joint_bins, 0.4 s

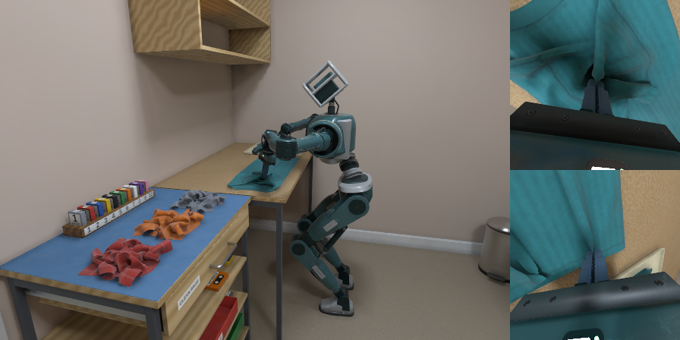R joints 89 72 -95 133 -121 73 -23, 427 -268 823, 49 -1 -87, 87 -1 49, 2. L joints 96 71 -93 139 84 -86 -71, 338 243 837, 18 -1 -98, 63 -76 12, 2. Torso joints 255. Base. Camera -74 1737 1303, 28 -92 -27, -96 -29 -2

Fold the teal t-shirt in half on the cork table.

129 128 129 128 130 129 127 42 129 129 129 129 129 127 129 43 128 128 128 128
